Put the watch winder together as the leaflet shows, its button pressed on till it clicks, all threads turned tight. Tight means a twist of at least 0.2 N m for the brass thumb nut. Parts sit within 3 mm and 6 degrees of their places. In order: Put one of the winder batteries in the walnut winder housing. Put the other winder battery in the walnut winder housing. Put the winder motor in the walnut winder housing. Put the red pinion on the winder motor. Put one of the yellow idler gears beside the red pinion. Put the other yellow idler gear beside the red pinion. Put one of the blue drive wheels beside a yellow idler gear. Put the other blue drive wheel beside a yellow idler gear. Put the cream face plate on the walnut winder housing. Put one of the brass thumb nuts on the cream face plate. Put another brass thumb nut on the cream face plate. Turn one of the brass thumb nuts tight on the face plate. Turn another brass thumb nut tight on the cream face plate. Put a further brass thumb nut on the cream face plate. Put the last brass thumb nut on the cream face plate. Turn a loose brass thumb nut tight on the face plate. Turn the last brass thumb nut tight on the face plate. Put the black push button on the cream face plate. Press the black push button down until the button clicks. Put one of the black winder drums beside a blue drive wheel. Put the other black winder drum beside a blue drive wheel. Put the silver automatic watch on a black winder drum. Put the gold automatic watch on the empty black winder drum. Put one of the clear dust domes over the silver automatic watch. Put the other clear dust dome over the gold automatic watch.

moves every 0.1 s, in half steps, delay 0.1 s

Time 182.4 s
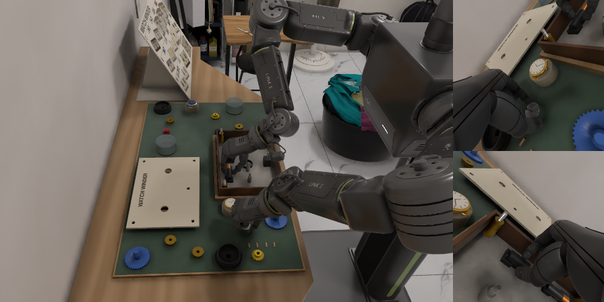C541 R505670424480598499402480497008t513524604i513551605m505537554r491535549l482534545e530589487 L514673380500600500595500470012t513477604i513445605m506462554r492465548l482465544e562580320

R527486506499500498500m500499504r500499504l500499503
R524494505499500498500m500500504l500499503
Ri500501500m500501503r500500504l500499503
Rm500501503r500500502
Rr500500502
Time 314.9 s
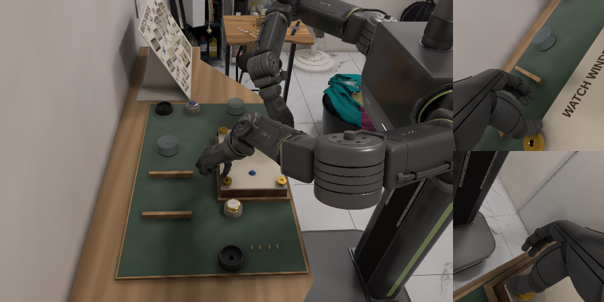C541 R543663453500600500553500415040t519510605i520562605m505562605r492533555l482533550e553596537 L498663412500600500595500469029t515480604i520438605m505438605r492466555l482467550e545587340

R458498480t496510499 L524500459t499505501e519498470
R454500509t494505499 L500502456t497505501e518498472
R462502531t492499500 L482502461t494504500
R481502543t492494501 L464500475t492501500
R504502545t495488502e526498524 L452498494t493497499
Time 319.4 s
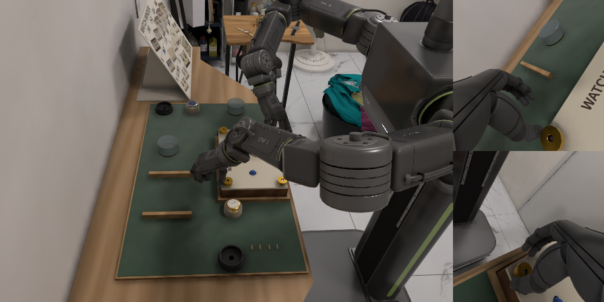C541 R541663458499600500553500415040t512510605i520562605m505562605r492533555l482533550e556597540 L493663410500600500595500469034t509484604i520438605m505438605r492466555l482467550e545586340

R523498455t500509500 L545498517
R503498447t499511499 L552498494
R477498458t497511499 L549500468t501502500
R456500479t494507499 L542502456t499506501e524498461
R456500508t497501500 L528502462
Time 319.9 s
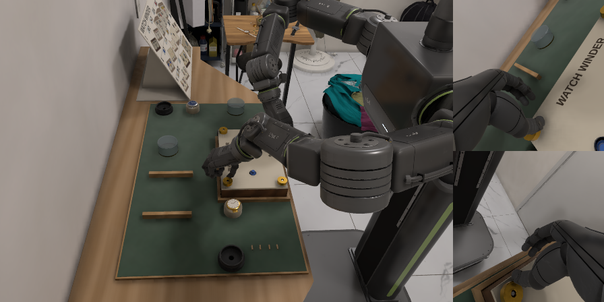C541 R540663451500600500554500416029t513521604i520562605m505562605r492533555l482533550e551597534 L502663409500600500595500470030t518481604i520438605m505438605r492466555l482467550e547587337

R466500532t499498500 Lt493506501
R484498549t500496500 Lt496502500
R496498557t501494501 L504498499t499499500
R504500543t503494501
R507500525t504496501 Lt501498500
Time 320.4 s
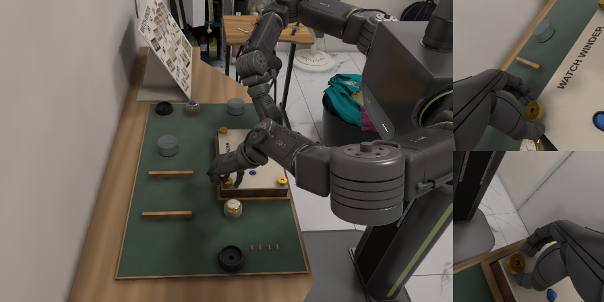C541 R536663459500600500554500416033t512517605i520562605m505562605r492533555l482533550e555598539 L503663406500600500595500469034t512485605i520438605m505438605r492466555l482467550e548586334

Rt501499500
Rt500501500
hold
hold
L484498491
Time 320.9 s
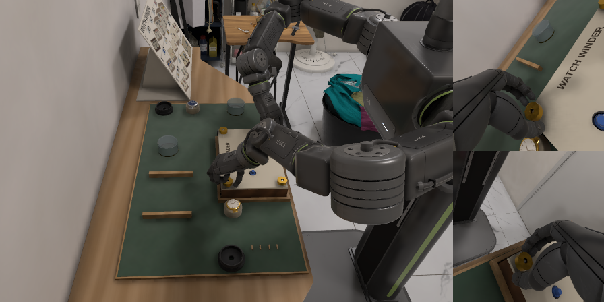C541 R536663460500600500554500416033t513516605i520562605m505562605r492533555l482533550e556598540 L503663406500600500595500469033t512484605i520438605m505438605r492466555l482467550e548586334

L465498484
L450498486
R501498496 L447498497
R501498482 L455498520t501496499
R506498471e476492481 L471500542t501496499e475498545
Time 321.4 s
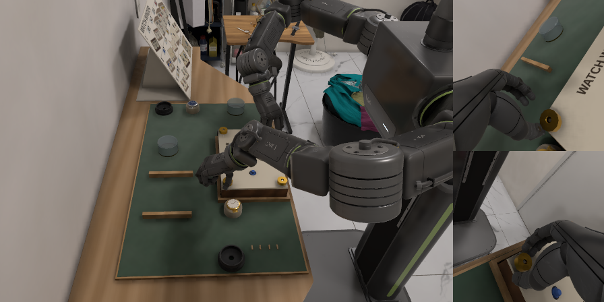C541 R536663459500600500554500416033t513517605i520562605m505562605r492533555l482533550e556598539 L494663405500600500595500469034t512485605i520438605m505438605r492466555l482467550e547586336

R527498485 L499500546
R545496509 L526498539
R529498529 L547496518t500501500
R497498532t504507499 L553496497
R462498510 L543498475t500504501
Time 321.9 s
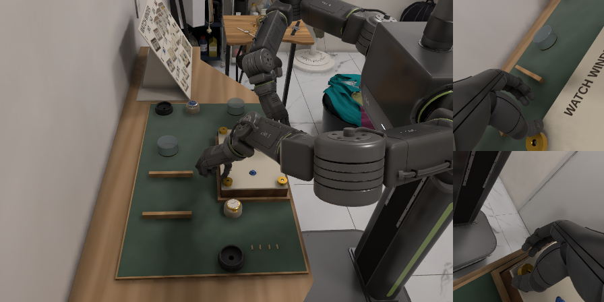C541 R540663461499600500554500416034t512516605i520562605m505562605r492533555l482533550e558597541 L498663412500600500595500469027t514478603i520438605m505438605r492466555l482467550e545586340

R449498483t501501500 L524502459
R473500463t500499500 L501502454t496508501
R509498463e476494476 L483502458t492507501
R544498486 L465500471
R557498512 L455500491t490495499
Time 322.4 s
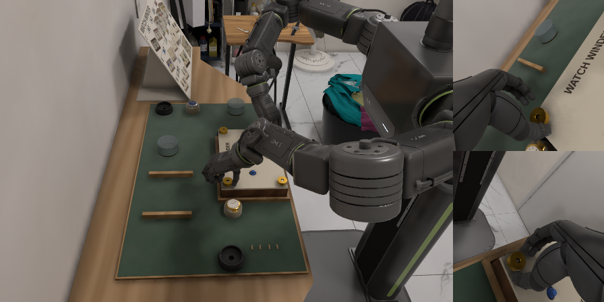C541 R536663457499600500554500416036t511514604i520562605m505562605r492533555l482533550e554597538 L499663405500600500595500470041t513492605i520438605m505438605r492466555l482467550e548586335

R532500532 L457500519t495493499
R498500537t505506500 L472498540t500495499e474500547
R465498515t504507500e493500494 L502496544t503497500
R450498486t501502500 L527498537
R473498465 L543500517t504500500
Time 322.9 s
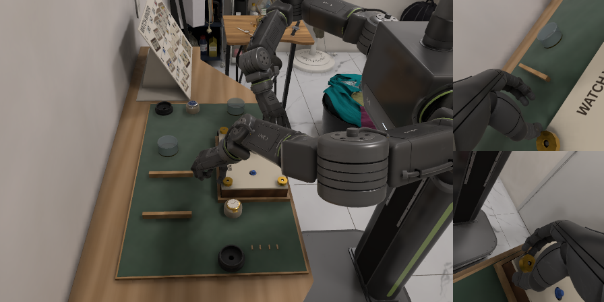C541 R535663461500600500554500416032t513517604i520562605m505562605r492533555l482533550e556597540 L494663411500600500595500470031t510482604i520438605m505438605r492466555l482467550e545586341

R509498463 L549500495
R546500486i499500500 L543500475t503505501
R559498511 L530500461t500509502
R535498531 L507500454t495512502
R499498533 L486502456t491511501e514494479
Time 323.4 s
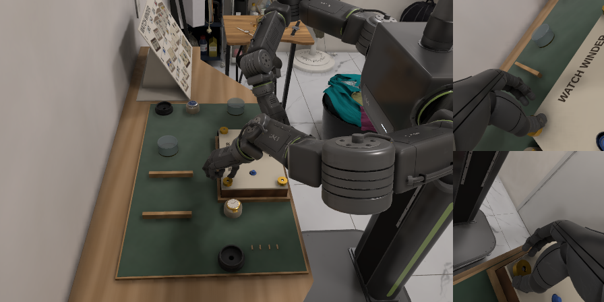C541 R541663460499600500553500416036t512514604i520562605m505562605r492533555l482533550e557597541 L501663408500600500595500469032t522482604i520438605m505438605r492466555l482467550e547586336

R473500515 L465502469t490507500
R468500495e485494487 L451502490t489499500
R481500488 L455500518t494496500
L471498537t497495500
L502496544t502495500
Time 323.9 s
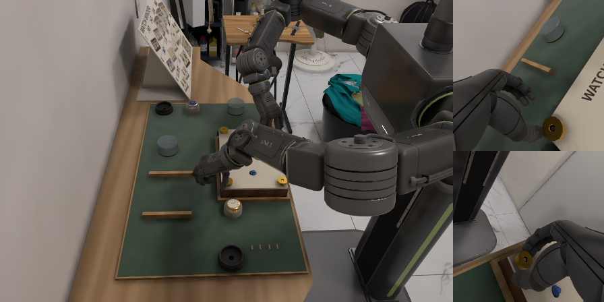C541 R536663460500600500554500416033t513517604i520562605m505562605r492533555l482533550e556597540 L493663407500600500595500469040t506490605i520438605m505438605r492466555l482467550e546586339

R502498499 L528496541t506493500
L546500520t506496500
L551500496t505500500e509496484
L543502475t504504500
L528502460t501509501
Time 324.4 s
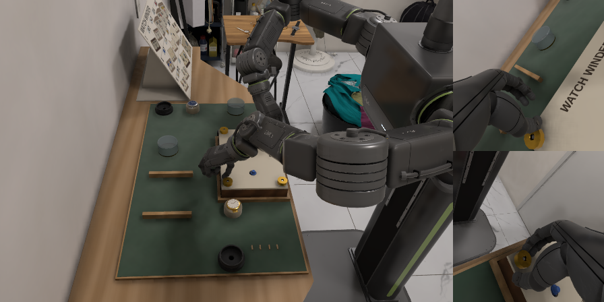C541 R536663461500600500554500416033t513517604i520562605m505562605r492533555l482533550e556597540 L500663411500600500595500469025t517475603i520438605m505438605r492466555l482467550e546585339

L507502454t497511501
L486502456t493511501
L463500469t492508501
L451500488t491500500
R500500500 L454500516t491494500
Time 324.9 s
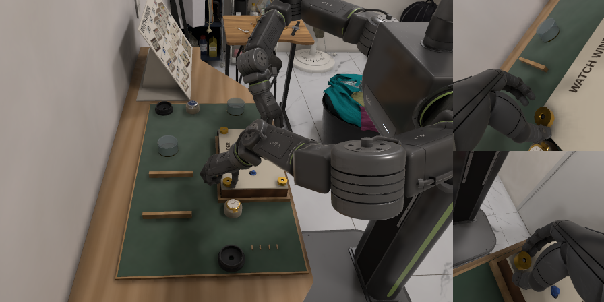C541 R536663460500600500554500416033t513517604i520562605m505562605r492533555l482533550e556597539 L497663405500600500595500470044t514494605i520438605m505438605r492466555l482467550e548586336

L468498539t494490500e475498543
L499498546t497492500
L528496539t501494500
L547498518t504498500
L551500496
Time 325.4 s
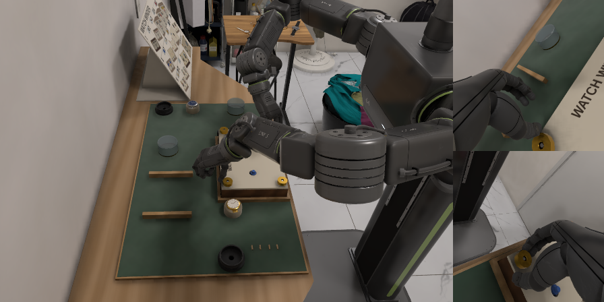C541 R536663460500600500554500416033t513517604i520562605m505562605r492533555l482533550e556597540 L496663412500600500595500469028t509479604i520438605m505438605r492466555l482467550e545585341

L541502474t504505500
L526502460t502509501
L502502449t498513502
L489502443t492517503e518496474
L505502454t490520503
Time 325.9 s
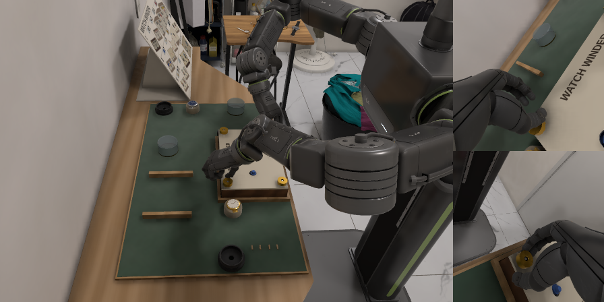C541 R536663461500600500553500415033t513517604i520562605m505562605r492533555l482533550e556596540 L500663407500600500595500469022t530473602i520438605m505438605r492466555l482467550e548585335

L532502470t483522503
L544504500t477524503
L536506525t474526503
L503502534t481510499
L472500523t497493500e480498532
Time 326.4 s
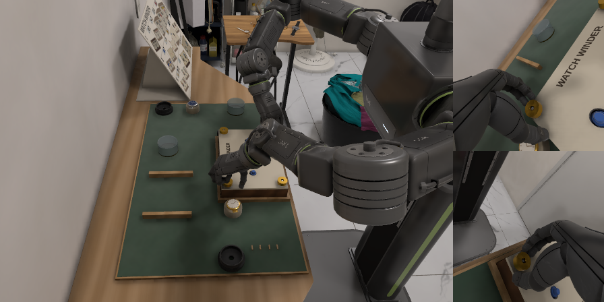C541 R536663459499600500554500416033t513517604i520562605m505562605r492533555l482533550e556596539 L505663407500600500595500470045t509496604i520438605m505438605r492466555l482467550e548586335

L462498487t503488500e498496506
L469498456t506490500e514496481
L501498454t503492500e522498469
L528498475t500490500e518498474
L541500516
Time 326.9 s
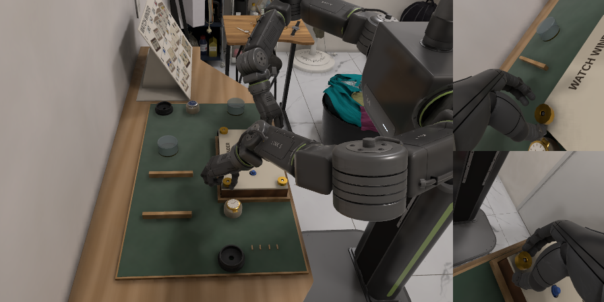C541 R536663460500600500554500416033t513517604i520562605m505562605r492533555l482533550e556597540 L501663403500600500595500469034t513484605i520438605m505438605r492466555l482467550e549585333

L535498545t500499500
L504498545
L475498520
L462498481
L468500453
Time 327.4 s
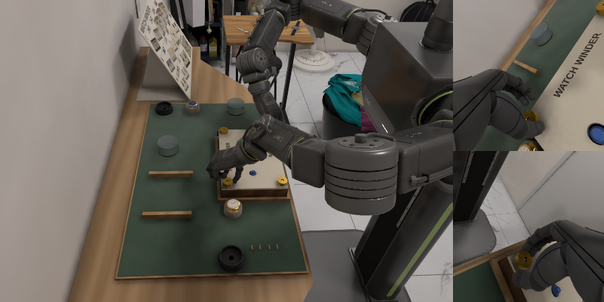C541 R536663461500600500554500416033t513517604i520562605m505562605r492533555l482533550e556597540 L501663409500600500595500469036t515487605i520438605m505438605r492466555l482467550e547586337

L497500453e522494469
L523500469t492493499
L532500499t493491499
L524500519t498497500
L512498522t500500501
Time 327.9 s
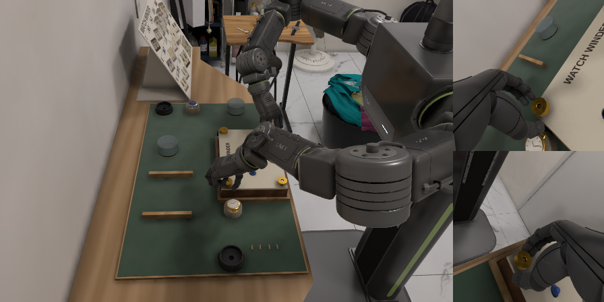C541 R536663460500600500554500416033t513517604i520562605m505562605r492533555l482533550e556597540 L503663404500600500595500470032t512482604i520438605m505438605r492466555l482467550e550585333

Lt501502500
Lt501501500
hold
hold
R505498497500502500500t500504500i500496500m500495500 L502498499500502500500t500495500i499505500m500505500
